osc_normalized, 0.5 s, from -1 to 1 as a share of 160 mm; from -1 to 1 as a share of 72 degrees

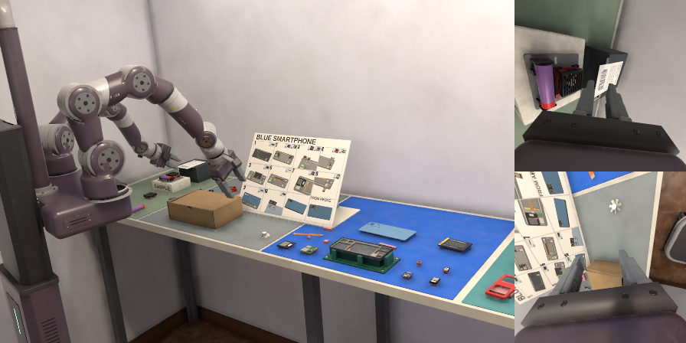R 489 -187 172, 47 11 -88, -86 -20 -48, 66. L 656 489 103, 79 16 -59, 58 12 81, 24. Base. Camera -496 -1605 716, 58 76 -28, 77 -63 -10

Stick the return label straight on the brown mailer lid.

[0.000, 0.000, 0.000, 0.000, 0.000, 0.000, -0.40, 0.113, 0.018, -0.081, 0.000, 0.000, 0.000, 0.49, 0.000, 0.000, 0.000]
